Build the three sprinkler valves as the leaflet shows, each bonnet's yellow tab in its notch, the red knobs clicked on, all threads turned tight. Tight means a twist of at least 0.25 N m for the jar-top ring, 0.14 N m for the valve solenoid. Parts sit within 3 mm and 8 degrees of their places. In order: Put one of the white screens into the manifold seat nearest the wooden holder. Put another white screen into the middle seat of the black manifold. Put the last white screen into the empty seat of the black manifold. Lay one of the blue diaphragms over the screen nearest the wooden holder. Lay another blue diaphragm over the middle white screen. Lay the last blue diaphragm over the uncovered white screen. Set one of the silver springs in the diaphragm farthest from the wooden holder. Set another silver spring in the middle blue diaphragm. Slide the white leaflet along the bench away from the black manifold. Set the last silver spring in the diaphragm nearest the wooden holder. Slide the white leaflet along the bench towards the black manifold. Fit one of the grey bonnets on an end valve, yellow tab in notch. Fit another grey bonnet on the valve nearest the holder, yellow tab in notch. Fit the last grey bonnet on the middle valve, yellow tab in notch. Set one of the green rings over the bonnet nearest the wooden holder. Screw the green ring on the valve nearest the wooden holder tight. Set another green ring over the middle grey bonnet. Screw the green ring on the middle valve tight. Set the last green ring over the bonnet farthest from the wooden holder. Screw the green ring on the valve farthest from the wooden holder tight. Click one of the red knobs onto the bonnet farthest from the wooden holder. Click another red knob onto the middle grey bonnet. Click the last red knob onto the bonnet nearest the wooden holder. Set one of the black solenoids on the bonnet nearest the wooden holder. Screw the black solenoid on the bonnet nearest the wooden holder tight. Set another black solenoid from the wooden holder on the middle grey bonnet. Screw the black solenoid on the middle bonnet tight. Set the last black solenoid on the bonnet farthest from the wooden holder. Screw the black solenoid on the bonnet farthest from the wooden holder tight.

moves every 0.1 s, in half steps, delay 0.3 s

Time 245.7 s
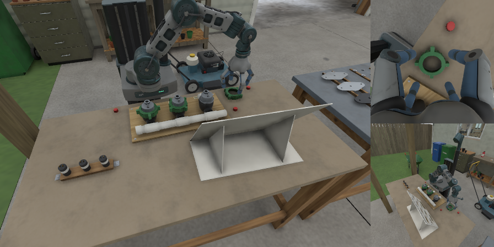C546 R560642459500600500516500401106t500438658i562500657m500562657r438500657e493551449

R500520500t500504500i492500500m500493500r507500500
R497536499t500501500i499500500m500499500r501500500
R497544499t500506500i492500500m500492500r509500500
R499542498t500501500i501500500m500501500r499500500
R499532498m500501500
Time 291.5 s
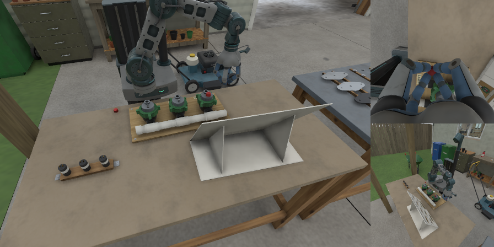C546 R542628447501600500464500407014t500482655i516500655m500516656r483500655e475543443

R413468445499506503500i478499487m500476485r523499486
R411470446501506502500
R411472446501506502500
R411474446499506503500i478499487r524499485
R411480446499506503500
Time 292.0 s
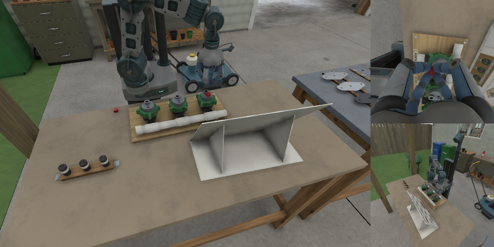C546 R518619432501600500459500409014t500482655i516500655m500516656r483500655e450537437

R411486446499506503500
R420496452501506502500
R434506460501506502500
R459516475498506501500
R479520487498506501500
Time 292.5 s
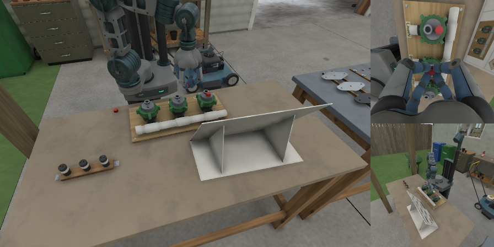C546 R494614418500600500454500411014t500482655i516500655m500516656r483500655e428535438

R495514496t500515492i478499487r524499485
R499504498i478499487r524499485
R500500500i478499487r524499485
Ri478499487r524499485
R500502500i478498487r524499485
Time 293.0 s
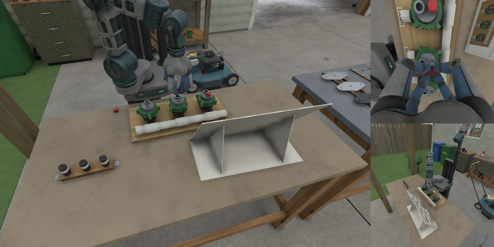C546 R486618413500600500450500413014t500482655i516500655m500516656r483500655e421535439

R500514500i478498487r524498485
R500526500i478498487m499477486r524498485
R502530499i478498487m499477486r524498485
R502528499i478498487m499477486r524498485
R500522500i478498487m499477486r524498485
R499516503i478498487m499477486r524498485
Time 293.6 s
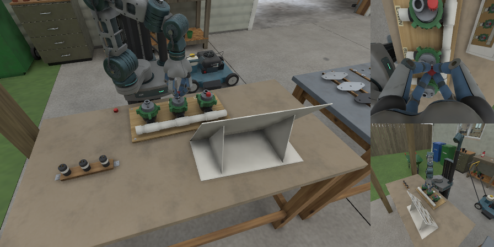C546 R486621413500600500450500413014t500482655i516500655m500516656r483500655e422535439

R501514502i478498487m499477486r524498485
R500512500i478498487m499477486r524498485
R499510498i478498487m499477486r524498485
R500512500i478498487m499477486r524498485
R500512500i478498487m499477486r524498485
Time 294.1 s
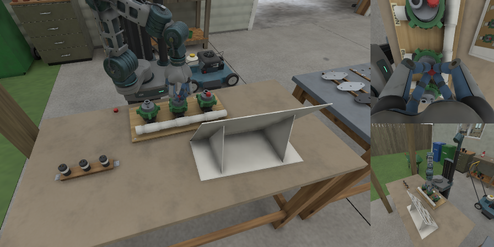C546 R487627413500600500450500413014t500482655i516500655m500516656r483500655e424535438

R500510500i478498487m499477486r524498485
R500512500i478498487m499477486r524498485
R500514500i478498487m499477486r524498485
Ri478498487m499477486r524498485
Rt500516491i477500486m500475484r523500486
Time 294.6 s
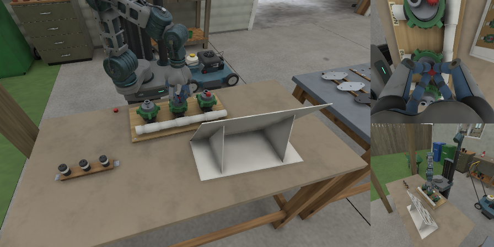C546 R486628413500600500450500413014t500482655i516500655m500516656r483500655e425535438

hold
hold
R500506500
R500502500
R501500502
R501498502
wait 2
R500496500t500508496i488500494m500487493r512500494
Rt500499500i501500500m500499500r500500499
R501494502t500498500i502500500m500502500r498500500
R500492500t500496500i504500500m500504500r496500500
R498484501t500493500i508500500m500510499r492500500
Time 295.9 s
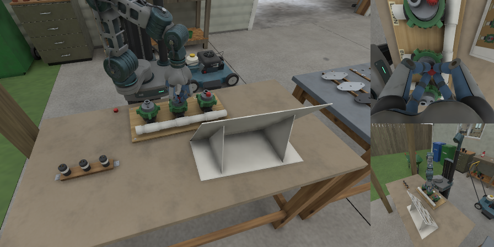C546 R486628413500600500450500413015t500482656i517500655m500516656r482500655e425535438

R493474500t500492501i509500501m500511500r491500501
R469464494i507500502m500508501r494500502
R442460488t500497501i504500502r496500502
R412472487t500498501i503500501
R396488488
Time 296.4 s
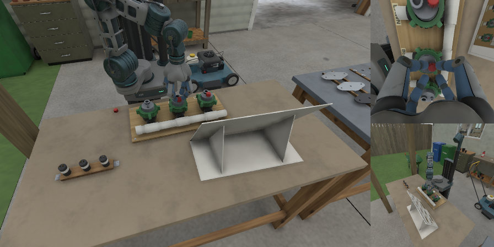C546 R485624413500600500451500413035t500473656i526500656m500527656r474500656e423535439

R390500494e420504542
R389508500
R387514508
R392520512
R394526518e445508566
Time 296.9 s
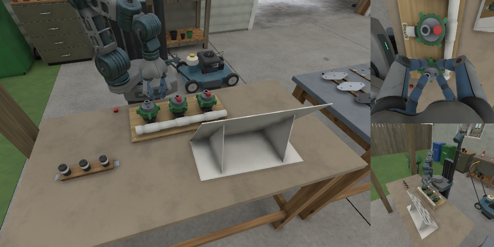C546 R460619410500600500450500413039t500471657i529500657m500529657r471500657e403536448

R394528525e452500566
R399532532e462498569
R402538537
R406544539e487494571
R412548542e501488562
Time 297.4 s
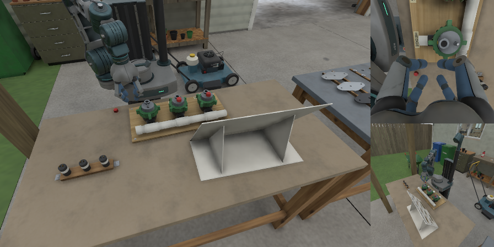C546 R431626415500600500450500413039t500471657i529500657m500529657r471500657e387538465

R427550542e511490545
R448550530e517490525
R469544518e518492505
R485530510e513494494
R494516502
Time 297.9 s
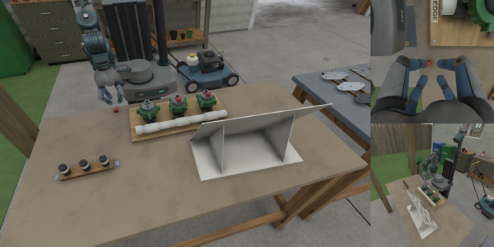C546 R408638426500600500451500413039t500471657i529500657m500529657r471500657e384537483

hold
hold
hold
R500518500t500502499i498500499m500498499r503500499
R500536500t500507497i490500496m500489496r511500496
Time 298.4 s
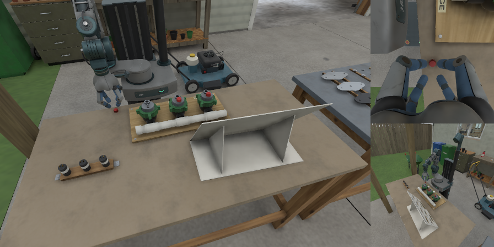C546 R405644427500600500450500413039t500471657i529500657m500529657r471500657e387535482

R500536500t500502499i497500499m500497499r503500499
R500518500t500507498i489500496m500489496r511500496
R500504500t500498502i503500502m500504502r496500502
Rt500502500i497500499m500496499r504500499
Rt500496502i506500503m500506503r494500503
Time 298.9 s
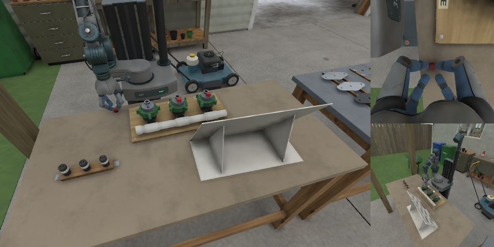C546 R405650427500600500450500413029t500475656i524500655m500523655r477500655e389535477

Rt500498501
Rt500503501i499500502m500499502r501500502
Rt500511500i491500501m500490501r510500501
Rt500512500i489500500m500489500r511500500
Rt500503500i497500500m500498500r502500500
Rt500505498i491500496m500491496r509500496
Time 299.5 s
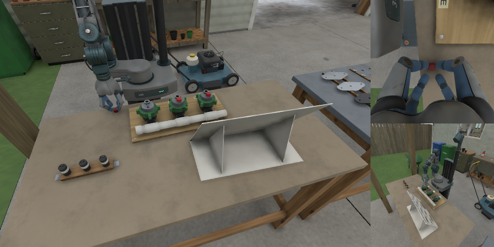C546 R405650427500600500450500413028t500476657i524500657m500523657r477500657e389535477

Rt500503500i496500500m500497500r503500500
Rt500506497i491500496m500491496r509500496
Rt500511494i484500491m500483490r517500490
Rt500500501i500500501m500500501r499500501
Rt500500501i500500501m500499500r501500500
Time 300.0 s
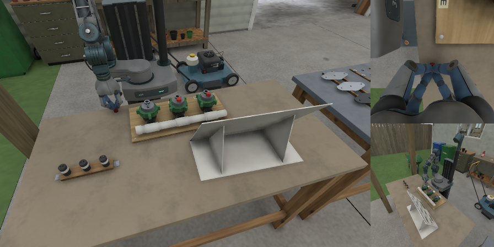C546 R405650427500600500450500413007t500487657i513500656m500513656r488500656e389535477

Rm500499500
Rt500499501i502500501m500502501r498500501
Rt500502499i498500499m500497499r503500499
Ri497500499
Rt500506497i491500496m500491496r509500496
Ri492500496m500492496r508500496
Rt500502499i498500499m500498499r502500499
Rt500492501i508500501m500508501r491500501
Rt500484501i518500501m500518501r481500501
Rt500483501r483500501
Rt500489500
Rm500505500
hold
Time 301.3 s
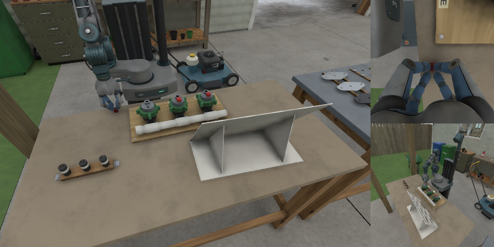C546 R405650427500600500450500413025t500478657i522500657m500522657r478500657e389535477

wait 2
R500492500
R500484500
R500472500e504502528
R500466500e507502532
R499476503e504500521
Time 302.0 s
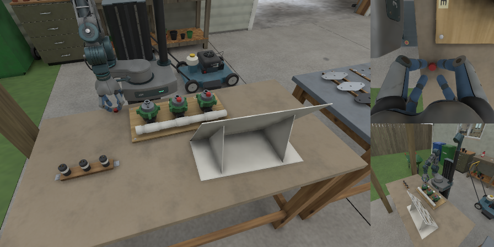C546 R405650427500600500450500413040t500470657i529500657m500529657r470500658e389535477

Re503500505
R499502498
hold
hold
hold
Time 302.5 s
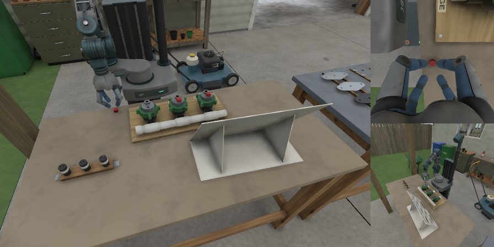C546 R405644427500600500450500413040t500470657i529500657m500529657r470500658e390535483

R500518500t500502500i497500499m500497499r504500499
R501536502t500508497i488500495m500488495r513500495e513504477
R500536500t500503499i495500498m500495498r506500498e515504476
R501520502t500508497i488500495m500487495r513500495e508504487
R500506500t500499501i501500501m500501501r500500501
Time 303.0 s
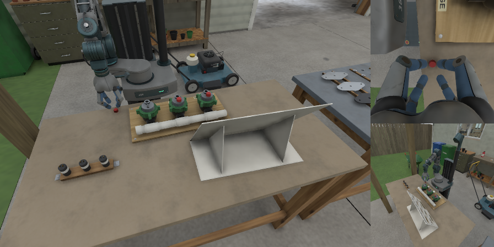C546 R405647428500600500450500413037t500472657i528500657m500528657r472500657e390535482

Rt500505498i494500498m500493498r507500497
Rt500496503i508500504m500508504r491500504
Rt500496502
Rt500500502i502500503m500501503r499500503
Rt500511500i492500501m500491501r509500501
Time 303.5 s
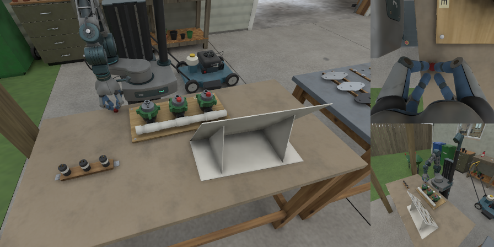C546 R405651428500600500450500413021t500478655i518500654m500518654r483500654e392536479

Rt500511500i490500500r511500500
Rt500502499i498500499m500498499r502500499
Rt500507496i488500494m500488494r512500494
Rt500503501i497500501m500497501r502500501
Rt500502502i499500502m500499502
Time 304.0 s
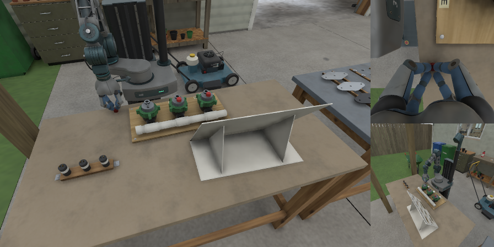C546 R405651428500600500450500413012t500485657i517500657m500516657r485500657e392536479

Rt500500502i501500503m500501502r499500502
Rt500505497i493500497m500492496r508500496
Rt500501500i499500500m500499500r501500500
Rr499500500
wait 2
Rt500494500i505500500m500506500r494500500
Rt500485499i516500500m500517500r484500500
Rt500484500
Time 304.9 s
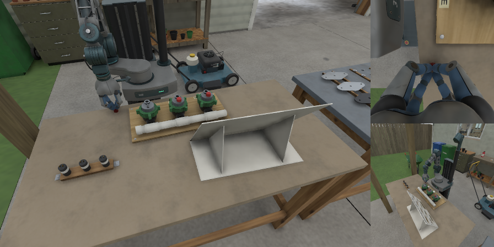C546 R405651428500600500450500413007t500487658i513500657m500513658r487500657e392536479

Rm500511500r489500500
Rt500496500i505500500
hold
hold
hold
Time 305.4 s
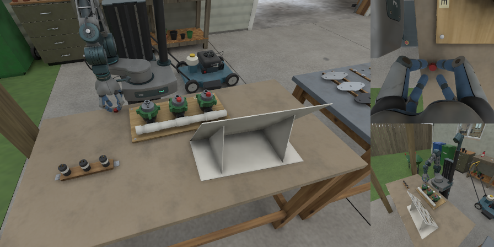C546 R405651428500600500450500413039t500471658i528500657m500529658r472500657e392536479

R500492500
R500482500
R500470500
R500466500
R500478500
R500492500502500499500
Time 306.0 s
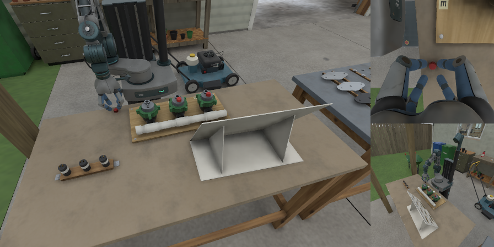C546 R405648428500600500450500413040t500471657i529500657m500529658r471500657e392536480

hold
hold
hold
R502520499t500502500i497500499m500496499r503500499
R502538499t500507498i489500496m500488496r511500496
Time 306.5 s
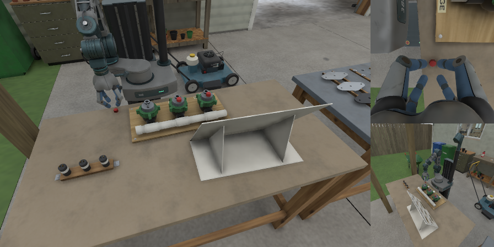C546 R405644428500600500450500413040t500471657i529500657m500529658r471500657e391535484

R499538498t500503499i495500498m500495498r504500498
R498520501t500507497i488500496m500488495r511500496
R500506500t500500501i501500501m500500501r499500501
Rt500504499i495500499m500494499r505500499
Rt500496502i507500503m500508503r493500503
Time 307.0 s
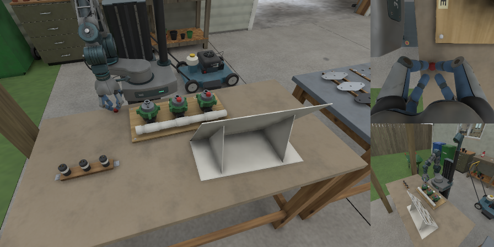C546 R405650427500600501450501413028t500475656i523500655m500522655r477500655e392536479

hold
Rt500502502i500500503m500499503r500500503
Rt500510500i491500501m500491501r509500501
Rt500512500i489500500m500489500r511500500
Rt500503498i496500498m500496498r504500498
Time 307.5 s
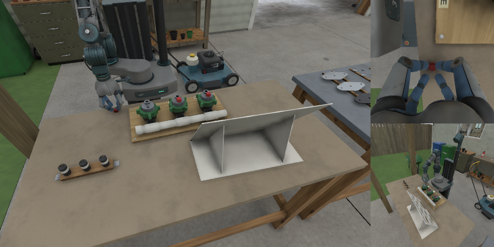C546 R405651427500600500450501413030t500475657i524500657m500524656r475500657e392536478

Rt500508496i487500494m500487494r513500494
Rt500502499i496500498m500496498r504500498
Rt500509497i487500494m500488494r512500494
Rt500509496i487500493m500487493r513500493
Rt500502499i496500498m500496498r504500498
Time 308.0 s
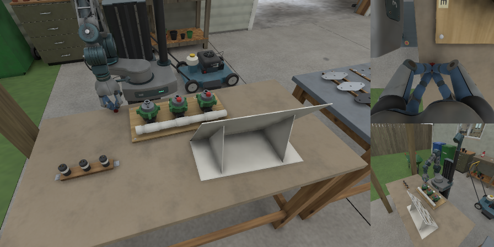C546 R405651427500600500450501413005t500487655i512500655m500511655r488500655e392536478

Rt500498501i501500501m500500501r499500501
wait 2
Rt500503499i494500497m500494497r505500498
Rt500501500i497500499m500497499r502500500
Rt500507496i488500493m500487493r511500494
Rt500502499i495500498m500495498r504500498
Rt500498501i501500501m500501501r499500501
Rt500499501i499500500m500499499r501500500
hold
Rt500504498i494500497m500494496r506500497
Rt500508496i487500493m500486493r513500493
Rt500508496i487500493m500486493r513500493
Rt500501499i497500498m500496498r503500498
Rt500497502i503500502m500503502r497500502
Rt500499500i499500499m500499499r501500499
Rt500501500i498500499r502500499
Rt500505497i491500495m500490495r509500495
Rm500491496r508500496
Rt500501500i497500499m500497499r502500499
Ri498500499m500498499
Rt500496501i503500500m500503500r496500500
Rt500489501i512500501m500512501r488500501
Rt500484501i517500501m500517501r484500501
Rr486500501
Rt500493500m500509500
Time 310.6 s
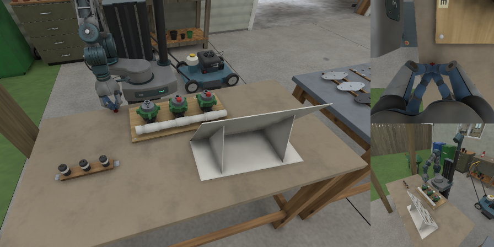C546 R405651427500600500450501413006t500487657i512500656m500512657r487500656e392536478

hold
hold
hold
hold
R500492500
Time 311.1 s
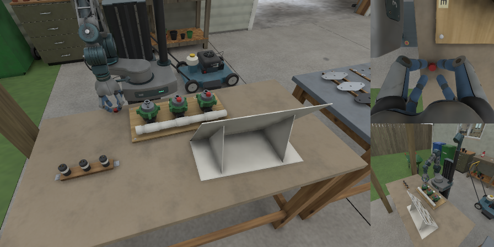C546 R405651427500600500450501413039t500471657i529500657m500529657r471500657e392536478

R501482502
R500472500
R500466500
R500476500
R501492502500500500500
hold
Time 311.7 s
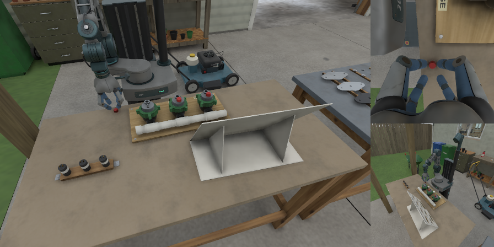C546 R405646427500600500450500413040t500471657i529500657m500529657r471500657e391536481

R500500500
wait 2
R500518500t500502499i497500499m500497499r503500499
R500536500t500507497i489500496m500489496r511500496
R500536500t500503499i496500499m500496499r504500499
R500520500t500507497i489500495m500489495r511500495
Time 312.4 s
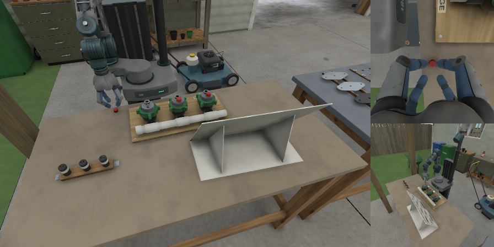C546 R405644427500600500450500413039t500471657i529500657m500529657r471500657e391535483

Rt500498502i504500502m500504502r496500502
Rt500501500i497500499m500497499r503500499
Rt500495502i507500503m500506503r493500503
Rt500498501m500504502r496500502
Rt500503501i499500502m500499502r501500502
Rt500510501i491500501m500491501r509500501
